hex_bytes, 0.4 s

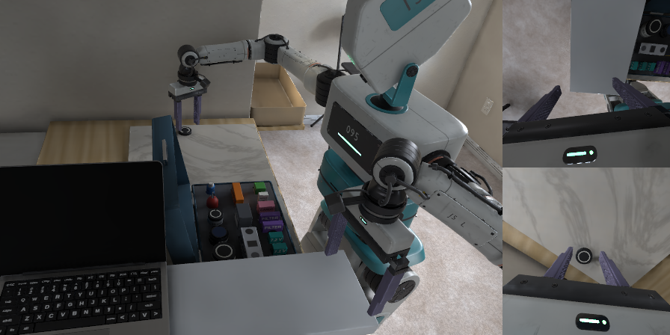R -151 826 1313, 0 100 0, -76 0 -65, 66. L 245 602 485, 0 100 0, -41 0 91, 128. Base. Camera 1749, 6 61 79, 100 -10 0

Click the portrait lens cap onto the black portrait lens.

6DE7DC8768028017D27C1800800800800800800000800800800
